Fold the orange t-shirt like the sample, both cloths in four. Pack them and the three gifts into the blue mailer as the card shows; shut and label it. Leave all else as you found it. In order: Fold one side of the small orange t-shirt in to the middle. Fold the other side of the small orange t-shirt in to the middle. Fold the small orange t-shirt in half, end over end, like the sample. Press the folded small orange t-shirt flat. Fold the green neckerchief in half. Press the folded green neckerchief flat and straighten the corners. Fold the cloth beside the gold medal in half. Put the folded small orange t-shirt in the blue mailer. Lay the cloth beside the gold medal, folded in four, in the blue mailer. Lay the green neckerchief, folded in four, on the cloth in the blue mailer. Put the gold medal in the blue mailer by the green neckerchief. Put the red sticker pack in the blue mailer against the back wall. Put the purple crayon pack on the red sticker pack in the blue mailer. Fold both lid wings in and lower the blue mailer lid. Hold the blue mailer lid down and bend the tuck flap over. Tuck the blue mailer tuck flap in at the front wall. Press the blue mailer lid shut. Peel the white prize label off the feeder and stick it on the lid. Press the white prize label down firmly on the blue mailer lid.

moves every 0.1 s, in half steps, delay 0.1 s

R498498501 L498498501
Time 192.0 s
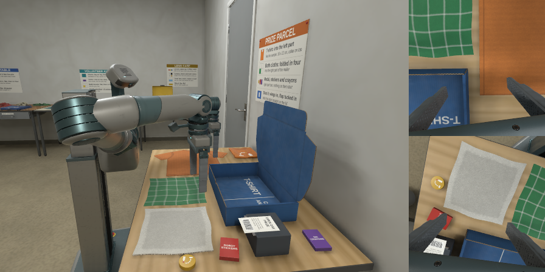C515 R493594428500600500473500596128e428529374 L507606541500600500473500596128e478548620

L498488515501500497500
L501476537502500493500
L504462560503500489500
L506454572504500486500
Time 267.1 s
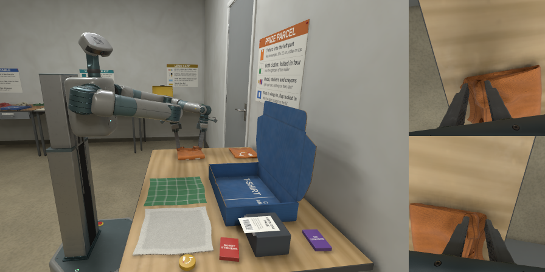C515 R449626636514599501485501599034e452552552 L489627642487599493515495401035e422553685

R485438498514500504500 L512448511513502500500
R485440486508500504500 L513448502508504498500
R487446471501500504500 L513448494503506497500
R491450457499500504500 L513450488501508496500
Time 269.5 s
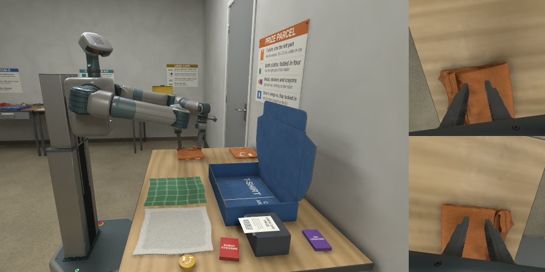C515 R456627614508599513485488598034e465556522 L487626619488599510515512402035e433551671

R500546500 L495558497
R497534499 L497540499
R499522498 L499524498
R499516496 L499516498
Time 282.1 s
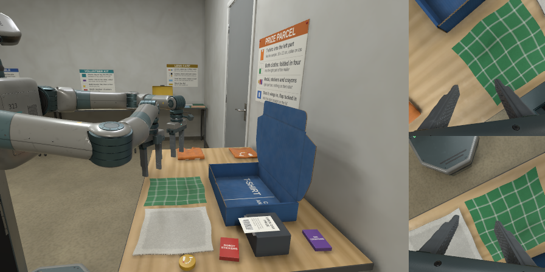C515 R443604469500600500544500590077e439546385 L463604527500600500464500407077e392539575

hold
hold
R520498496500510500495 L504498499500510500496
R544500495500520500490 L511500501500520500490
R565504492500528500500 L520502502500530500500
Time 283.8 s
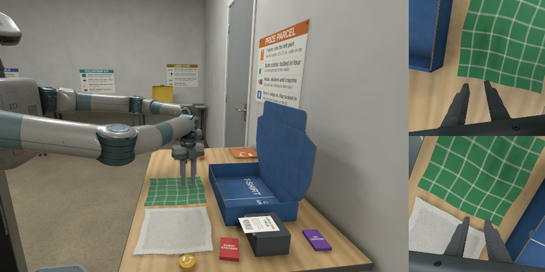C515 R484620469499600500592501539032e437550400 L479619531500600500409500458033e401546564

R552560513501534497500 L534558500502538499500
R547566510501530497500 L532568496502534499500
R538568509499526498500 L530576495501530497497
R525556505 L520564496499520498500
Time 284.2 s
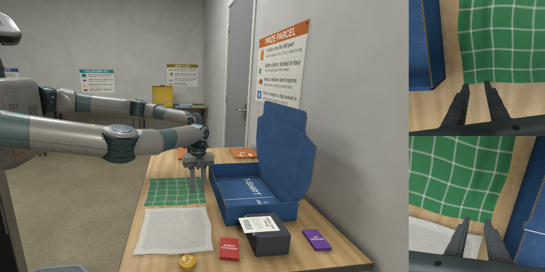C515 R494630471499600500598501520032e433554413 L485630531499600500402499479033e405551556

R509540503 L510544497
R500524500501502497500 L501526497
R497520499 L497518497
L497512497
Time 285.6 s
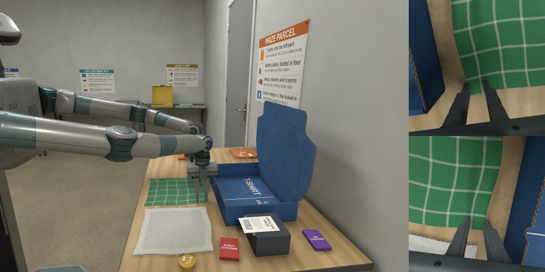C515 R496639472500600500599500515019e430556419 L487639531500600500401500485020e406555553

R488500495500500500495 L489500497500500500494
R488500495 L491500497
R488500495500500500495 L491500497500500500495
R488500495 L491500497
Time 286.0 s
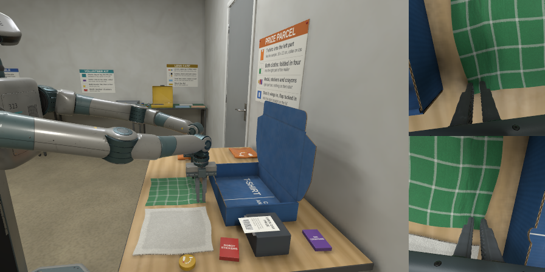C515 R495639472500600500599500515009e431557416 L486639531500600500401500485009e405555555

R490500495501500502497 L491500497500500500497
R490500495 L491500497
R490500495 L491500499
R490500495500500500500 L491500499
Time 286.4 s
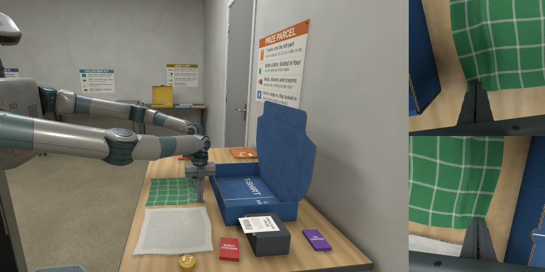C515 R494639472500600500599500515001e432557415 L485639530501600500401501485001e404555556

hold
hold
R494500495
hold
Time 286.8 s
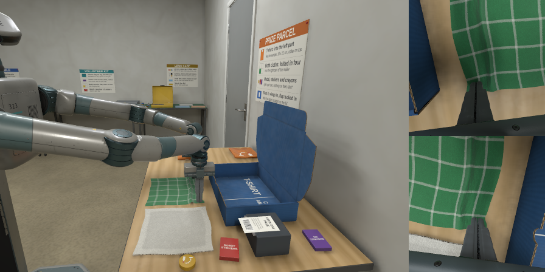C515 R493639472500600500599500515001e432558413 L484639530501600500401501485001e404555556

hold
hold
R492494496 L495494497
R492490494 L493488498
R490484495 L491484499
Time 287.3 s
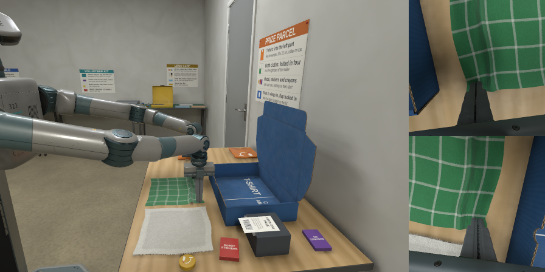C515 R493639472500600500599500515001e432558412 L484639530500600500401500485001e403555557

R491480497500500500495 L491480497
R491478497 L491478497
R491480497 L492480496
L495486497
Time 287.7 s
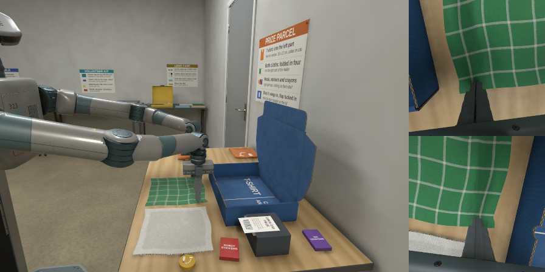C515 R492636472500600500599500515000e433556410 L483636530500600500401500485001e403553559

hold
hold
L497496499
hold
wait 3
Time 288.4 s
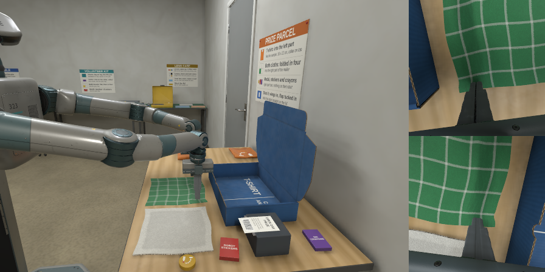C515 R491635471500600500599500515000e433556409 L482635530500600500401500485001e403553559

R497496497
hold
hold
R497498497
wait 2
R499498498502500499517 L499498498500500500516
R501498497502500499533 L501498497500500500533
R502500499 L501500497
R502500499500500500518 L501500496500500500516
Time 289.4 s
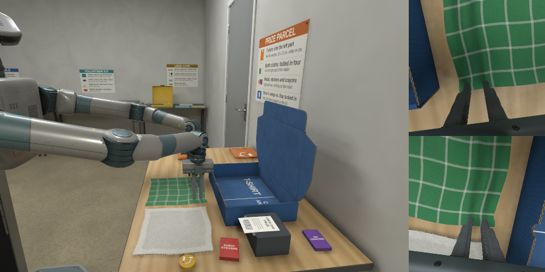C515 R492635471500600500599500515033e433556409 L483635530500600500401500485034e403553558

R503500501 L501500496
R503500501 L501500497
R501504502 L501504497
R499508498 L499508498
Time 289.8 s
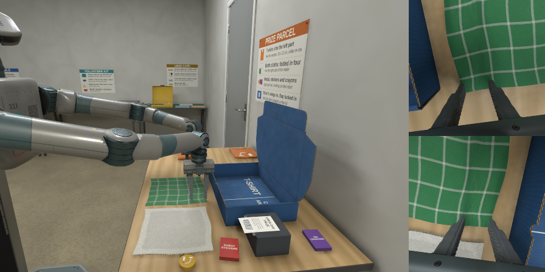C515 R493635472500600500599500515050e433556412 L483635530500600500401500485050e403553558

R497512497 L499512496
R497512497 L497512497
R497512497 L497512497
R497512497 L497512499
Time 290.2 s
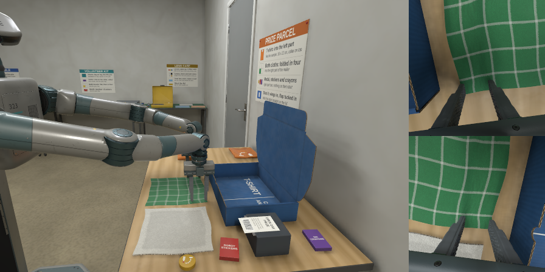C515 R493638472500600500599500515050e432557413 L483638530500600500401500485050e403555557

hold
hold
hold
R497502499500500500492 L499502498500500500493
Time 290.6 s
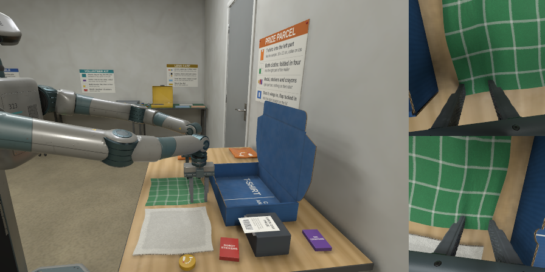C515 R493639472500600500599500515050e432558413 L483639530500600500401500485050e404555557

R497502497 L497502499
R495502497
hold
hold
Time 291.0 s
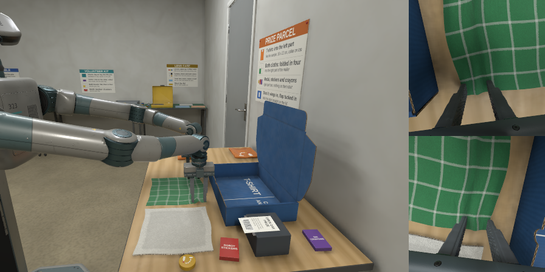C515 R493639472500600500599500515042e432558413 L483639530500600500401500485043e404555557

hold
R495502497500500500496 L495502497500500500495
hold
hold
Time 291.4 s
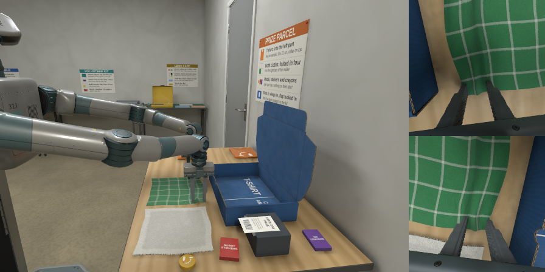C515 R493639472500600500599500515038e432558413 L483639530500600500401500485038e403555557

hold
R495502497500500500493 L496502499500500500494
hold
hold
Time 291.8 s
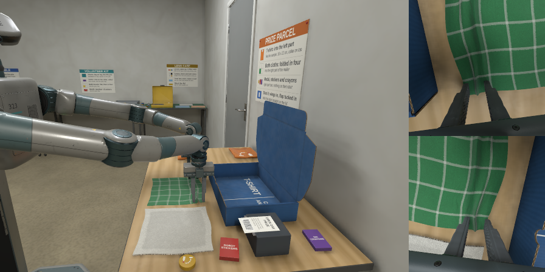C515 R492639472500600500599500515031e432558413 L483639530500600500401500485032e403555557

R495502497
R494502495500500500496 L495502497500500500494
hold
R494502495
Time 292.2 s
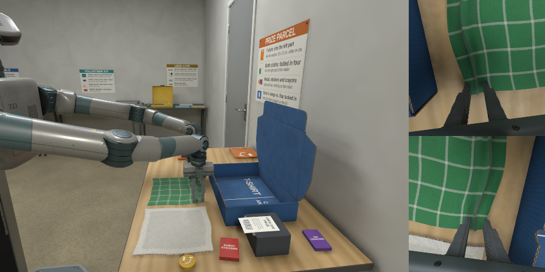C515 R492639472500600500599500515027e432558412 L483639530500600500401500485026e403555557

hold
hold
hold
R495502497500500500494 L496502499501500502495
hold
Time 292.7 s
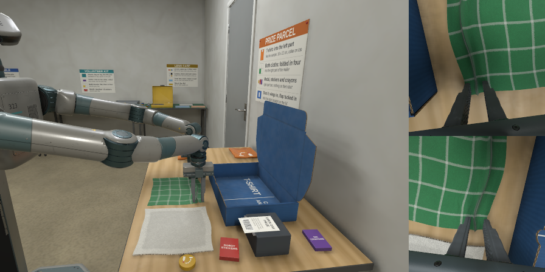C515 R492639472500600500599500515027e432558412 L483639530500600500401500485026e403555557

L495502497
hold
R495502497501500502494 L495502497500500500494
hold
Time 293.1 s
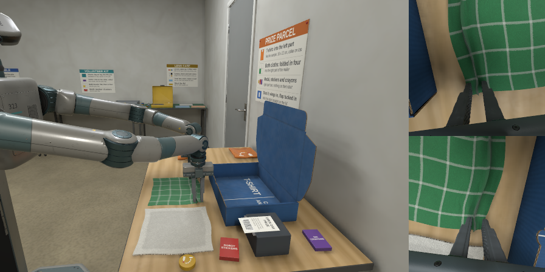C515 R492639472500600500599500515016e432558412 L482639529500600500401500485016e403555557

R494502495 L496502499
hold
R494502495500500500494 L496502499500500500494
hold
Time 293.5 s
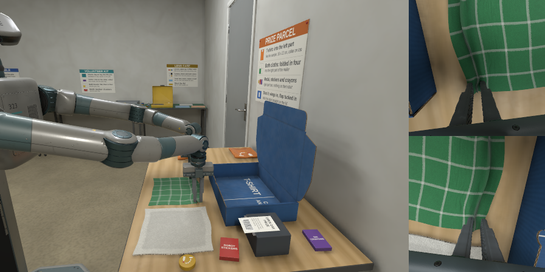C515 R492639472500600500599500515011e432558412 L482639529500600500401500485010e403555558

L496502499
R495502497
R495502497500500500496 L496502499502500499497
R494502495
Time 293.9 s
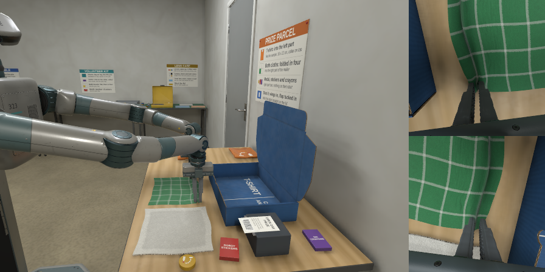C515 R491639472500600500599500515007e432558411 L482639529500600500401500485003e403555558

R494504495 L496502499500500500505
hold
R495502497500500500504
L496502499501500502497
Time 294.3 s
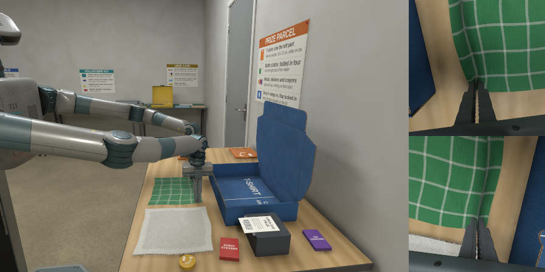C515 R491639472500600500599500515006e433558411 L482639529500600500401500485007e402555558

R495502497500500500495
hold
R495502497 L496502499
hold
hold
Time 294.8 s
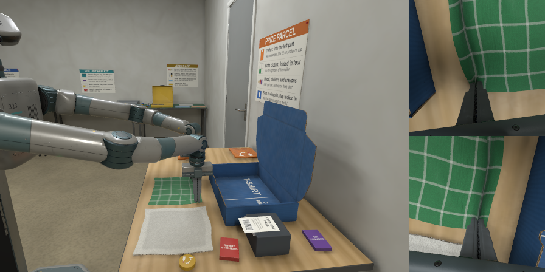C515 R491639472501600500599500515002e433558410 L482639529500600500401500485002e403555558

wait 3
R491490497 L491490499
R486478496 L487478498
R482466495 L482466497
R478456496 L480458498501500497500
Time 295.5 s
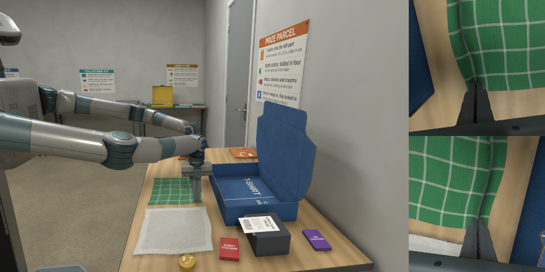C515 R490637472500600500599500515002e434557407 L481637529500600500401500485002e402554560

R474452496503500495500 L475454495500500494500
R467452496503500491500 L472454496501500489500
R462454493503500484500e510500438 L467454496503500482500
R454456493504500480500 L461456495504500480500
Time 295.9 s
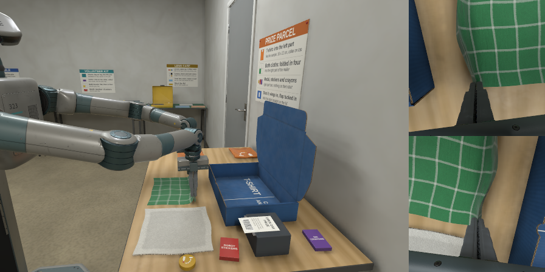C515 R486630471504600501599496515002e436555398 L477630529504600501401504485002e397550568

R450458493503500476500 L454458493503500476500
R443462493503500476500 L448464495503500476500
R439470494504500474500 L446470494502500474500
R436476495504500474500 L444478495504500474500
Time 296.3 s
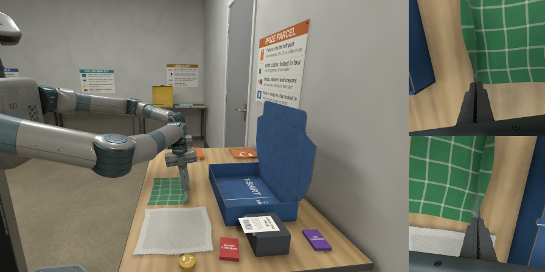C515 R477623470519598503597481515002e437555387 L469623528518598503403519486002e388548578

R435486493504500474500 L441486493504500474500
R434494491504500474500 L441494491504500474500
R439506492504500474500 L443504493504500474500
R441514491504500474500 L446512494504500474500
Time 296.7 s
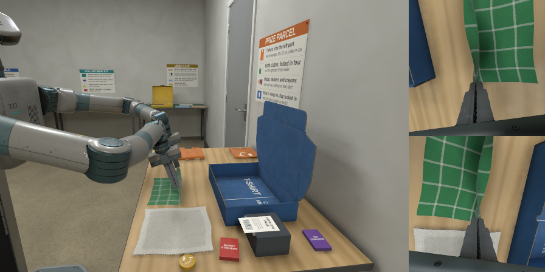C515 R467621470534594505593465514002e436557381 L460622528534594506407534486002e378550586

R446522494505500475500 L450520495502500474500
R450526495503500476500 L454524493502500474500
R455530495503502476500 L460528494503500476500
R461534495504500478500 L465532494503500476500
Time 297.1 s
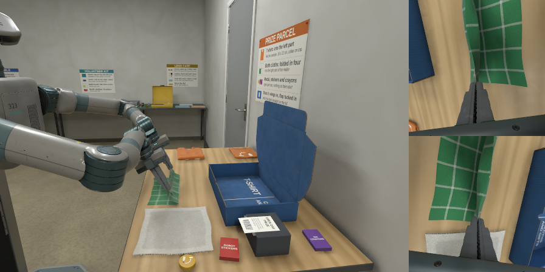C515 R457625469550587507586450513002e435563380 L451626527549587508414550487002e369555591

R467534496504500478500 L471532494504500478500
R472536496504500480500 L475532495502500480500e475532506
R479532498503500482500 L480532496503500482500e480530502
R482530497503500484500 L484528497503500484500
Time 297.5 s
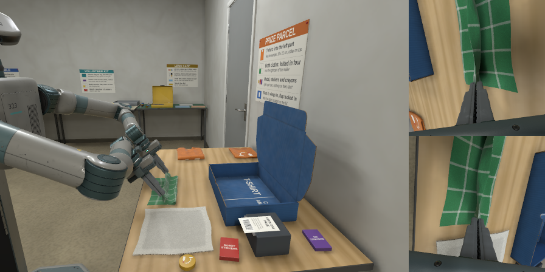C515 R452631468559580509580441512002e433569381 L447631526559581509420559488002e364561592

R489520497501500489500 L489520497503500489500
L495508497
hold
R499498498
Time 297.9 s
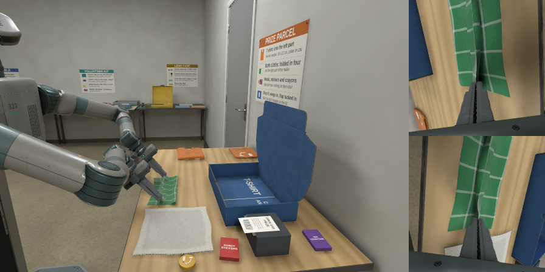C515 R451634468563577509576436511002e432572381 L445634526563577510424564488002e363564592

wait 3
R499498498
R501498497
hold
hold
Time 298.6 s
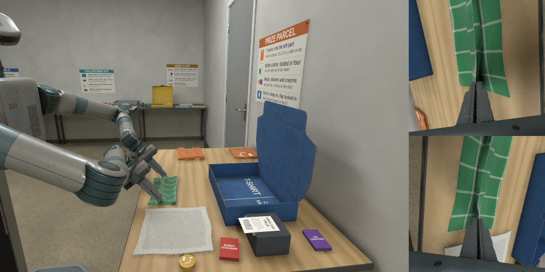C515 R451634468563577509576436511002e432572381 L445634526563577510424564488002e363564592

hold
R506498500 L502498499
R513498500 L504498499
R517498501 L506498500
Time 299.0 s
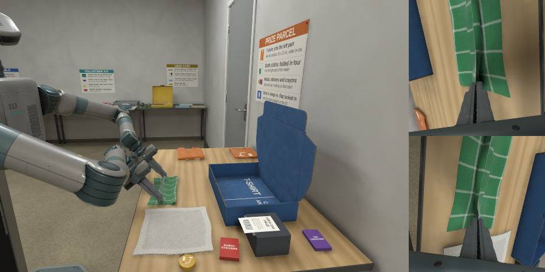C515 R452634468563577509576436512002e432572381 L446634526563577510424564488002e363564592

R518498498502500499510 L506498500500500500509
R512498498502500499509 L504496499
R506496498502500499518 L502494499500500500515
R500494500 L499494498
